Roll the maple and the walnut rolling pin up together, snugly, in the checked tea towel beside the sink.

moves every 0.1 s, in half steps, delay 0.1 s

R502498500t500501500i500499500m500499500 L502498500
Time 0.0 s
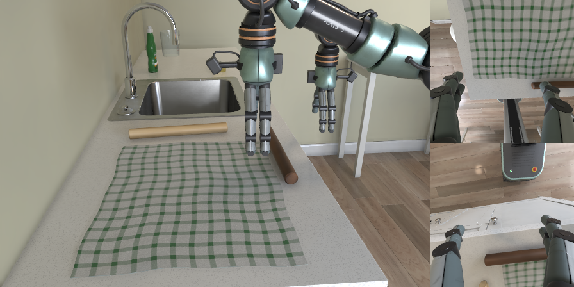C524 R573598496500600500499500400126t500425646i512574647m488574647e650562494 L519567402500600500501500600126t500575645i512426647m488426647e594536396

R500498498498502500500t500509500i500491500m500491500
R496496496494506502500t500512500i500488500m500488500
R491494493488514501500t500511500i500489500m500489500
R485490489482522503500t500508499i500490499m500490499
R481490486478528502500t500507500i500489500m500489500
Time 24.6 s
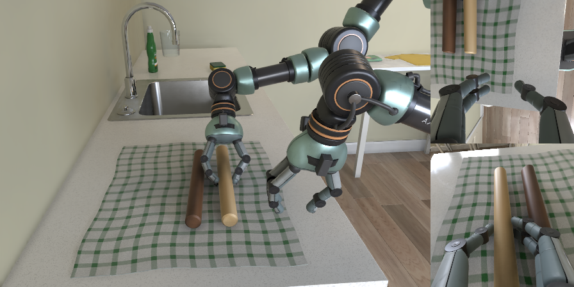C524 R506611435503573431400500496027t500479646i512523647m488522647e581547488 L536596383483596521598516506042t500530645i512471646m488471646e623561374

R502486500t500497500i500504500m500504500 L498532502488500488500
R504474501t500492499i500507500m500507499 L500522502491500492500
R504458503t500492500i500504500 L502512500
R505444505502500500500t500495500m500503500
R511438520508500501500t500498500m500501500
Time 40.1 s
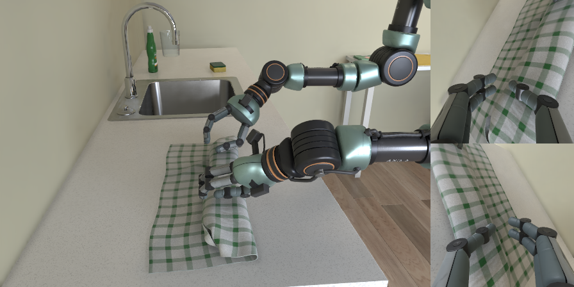C524 R499602462435559452425443532020t500481646i512518646m488518646e617561496 L500602404430559540571557541021t500520646i512482647m488482647e620561386

R480512499502500500500 L480514499
R462512498 L464512498
R444512497t500496501 L444512497
R432512497 L432510495
R430510497t500494501 L428508494t500505502
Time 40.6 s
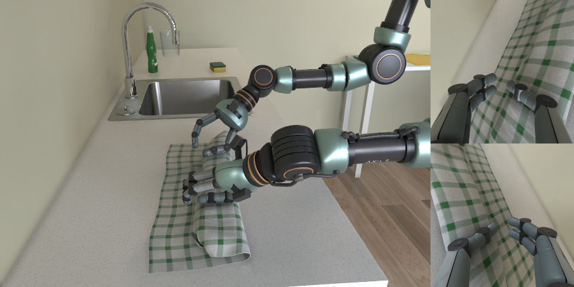C524 R488604461434559453425442532017t500484644i512518646m488518646e605559496 L488604404429559539571558541017t500516644i512482647m488482647e608558385

R432508495t500494502 L430508493
R434508495t500494502 L434508493t500505502
R432508495t500494502 L434508493
R434508495t500495501 L434508493
R450502496 L450504494
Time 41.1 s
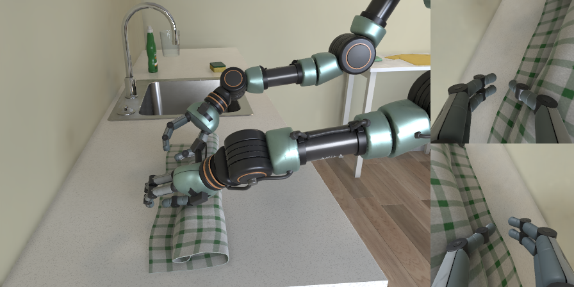C524 R470605461435559453425443532022t500479646i512518646m488518646e585551495 L470605403430559539571557541021t500520647i512482647m488482647e588548383

R472494497 L470494495t500502500
R496478497t500499500 L494476497t500501499
R520462499 L518462499t500500499
R554466503t500503499 L554466503t500498499
R578480507 L578480505
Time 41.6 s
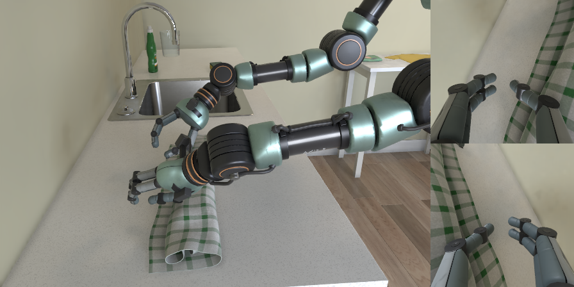C524 R470601460435559453425442532023t500478646i512518646m488518646e588552495 L470601403429559539571558540022t500521646i512482647m488482647e590549383

R576494506t500503499 L578492505t500498500
R558498503 L560496506
R530500501 L530500503
hold
L500500500
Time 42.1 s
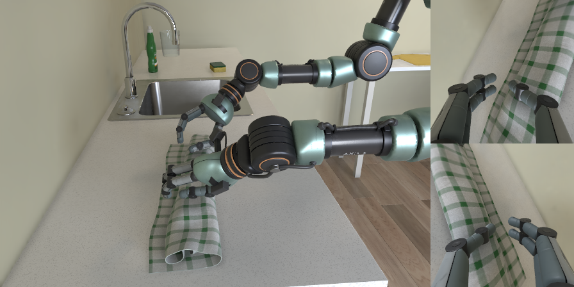C524 R483600461434559453425442532021t500480645i512518646m488518646e600558495 L483600403429559539571558541020t500519646i512482647m488482647e603556385

hold
L504496501
hold
Re496508499 Le496508499
Re498516500 Le498516500
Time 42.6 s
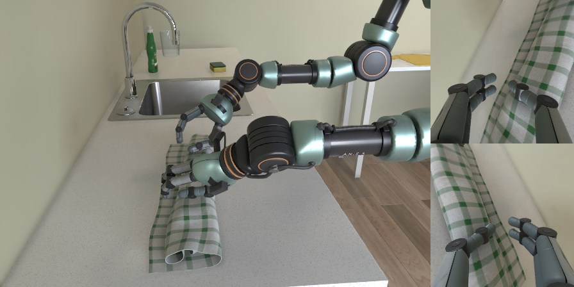C524 R482600461435559453425442532021t500480645i512518646m488518646e600558495 L483600404429559539571558541020t500519646i512482647m488482647e603557385

R500498500e498522500 Le498522500
Re498526498 Le498526502
Re498532498 L502496500e498532502
Re498536498 Le498536502
Re496538497 Le498538502
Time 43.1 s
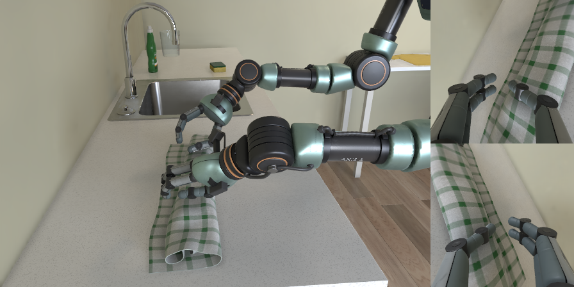C524 R482600461435559453425442532021t500480645i512518646m488518646e600566495 L482600403429559539571558540020t500519646i512482647m488482647e604564385

R502496500e496540497 Le496540501
Re494540497 Le494540501
Re492542497 Le494540501
Re492542497 Le492542501
Re490542496 Le492540501
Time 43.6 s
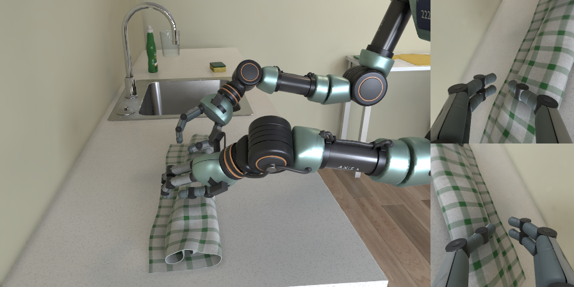C524 R482600461435559453425442532021t500480645i512518646m488518646e600576495 L482600403429559539571558540020t500519646i512482647m488482647e603575385

Re490540496 Le490540500
Re488538498 Le490538500
Re490536498 L502498500e490534500
Re490528498 Le490528500
R502498500e492524499 Le492524501
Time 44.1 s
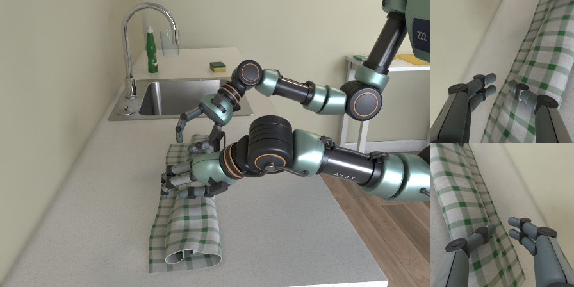C524 R482600461435559453425442532021t500480645i512518646m488518646e598586494 L482600403429559539571558540020t500519646i512482647m488482647e601584386

R502500500e492518499 Le492518501
Re494512499 L502500500
hold
hold
hold
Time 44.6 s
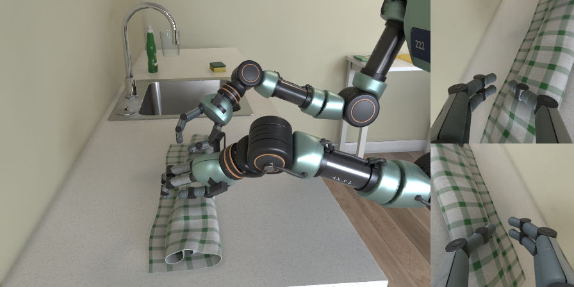C524 R482600461435559453425442532021t500480645i512518646m488518646e597589494 L482600403429559539571558541020t500519646i512482647m488482647e600587386

R506502501494500499500 L510500500506500499500
R508506501486500498500 L516504499512498498500
R508514503486502498500 L516512499514498498500
R502520502488502498500 L510520500512498500500
R490520500 L494520499508500501500
R474514498 L476516498
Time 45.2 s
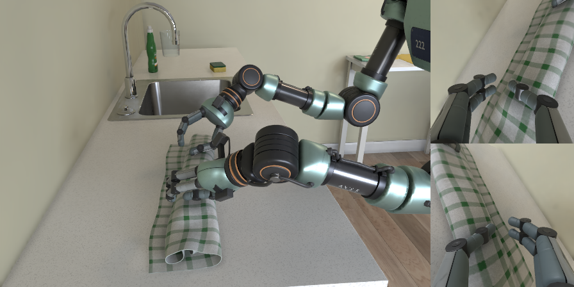C524 R483603461435556448424447538020t500481645i512518646m488518646e598589497 L485603403429556544571553547020t500519646i512482647m488482647e603588383

R452512498t500499501 L450512496
R432512497 L432512495
R422512495t500496502 L422512493t500504501
R422510495t500495502 L424512494
R426510494t500494502 L426510492t500505501
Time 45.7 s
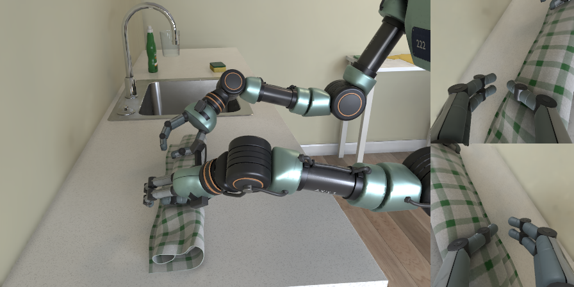C524 R468605461435555448424447538017t500484645i512518646m488518646e583582497 L470605403429555545571553547017t500517645i512482647m488482647e589580381

R426512494t500494502 L426510492
R428512494 L428510492t500504501
R436510496t500495501 L434510493t500503501
R458498495 L456498495
R483482495 L483484495
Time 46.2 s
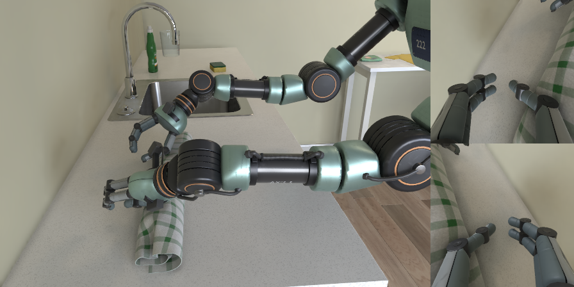C524 R450606460436556448424448538022t500479647i512518646m488518646e567568496 L452605402430555544571552547021t500521646i512482647m488482647e572565380

R498466498t500499499 L500468498
R506460499499500504500t500502499 L510462500t500499500
R508474501t500503499 L510474502t500498500
Lt500498499
Rt500502500 L500498502
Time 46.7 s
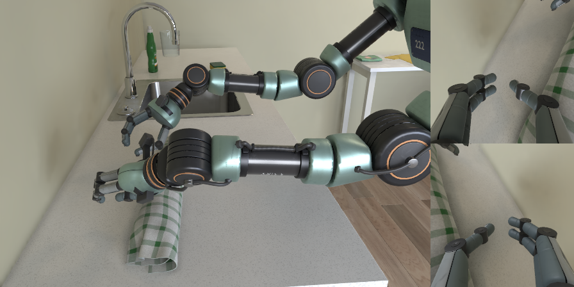C524 R449600459435555448424447538022t500479646i512518646m488518646e567569496 L451600401429555544571553547021t500520646i512482647m488482647e573566380

hold
R504496501t500496500i500505500m500505500 L504494501t500504500i500496500m500496500
R512486500t500487500i500513500m500513500 L512486500t500512500i500488500m500487500
R522476502t500479500i500521500m500521500 L522476502t500520500i500480500m500479500
R536458504t500477500i500523500m500523500 L536460502t500523500i500476500m500476500
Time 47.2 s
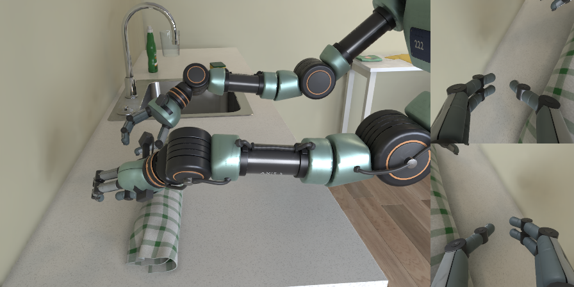C524 R450599459435555448424447538035t500473646i512525646m488525647e569570496 L452599401429555544571553547034t500526646i512476647m488476647e574568380

R549446508 L551448498
R566444517 L566444491
R577454527 L578452482
R585462536 L590462472
R590470543 L597470467
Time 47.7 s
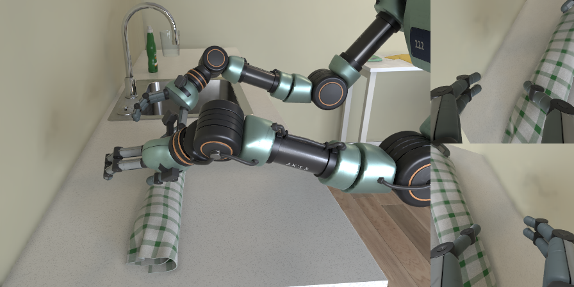C524 R465587464435555448425447538074t500453646i512545646m488545647e580581500 L467587399429555544570553547074t500546645i512455647m488455647e587579378

R594474548 L599474464
R595474550 L599474464
R592474547 L595474465
R584478544 L591476466
R566484533 L569482475
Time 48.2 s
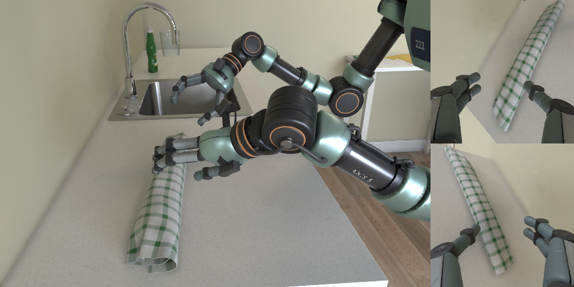C524 R488581476435555448425446538074t500453646i512545646m488545647e597588516 L491581390429555544570553547074t500546645i512455647m488455647e605587365

R543488523 L545488483
R520494511 L522494491
hold
hold
hold
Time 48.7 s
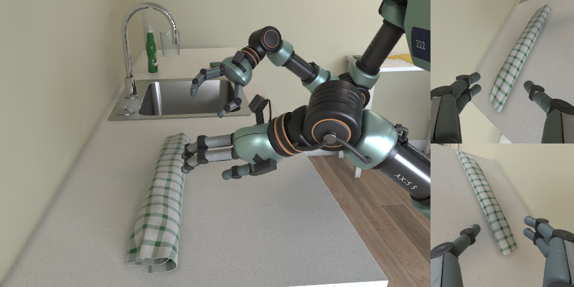C524 R495579480435555448424447538074t500453646i512545646m488545647e601588522 L500579387429555544571553547074t500546645i512455647m488455647e610587359

hold
hold
hold
hold
hold
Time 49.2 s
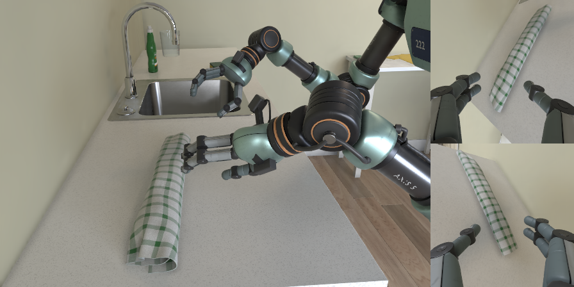C524 R495579480435555448424447538074t500453646i512545646m488545647e601588522 L500579387429555544571553547074t500546645i512455647m488455647e610587359

hold
hold
hold
hold
hold
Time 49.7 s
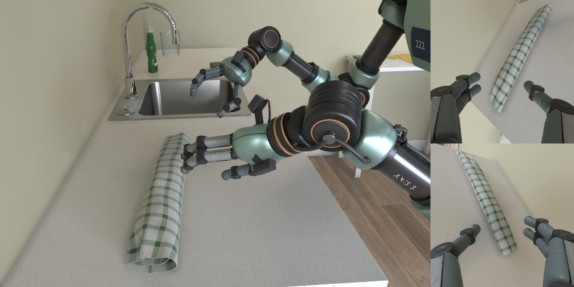C524 R495579480435555448424447538074t500453646i512545646m488545647e601588522 L499579387429555544571553547074t500546645i512455647m488455647e610587359

done
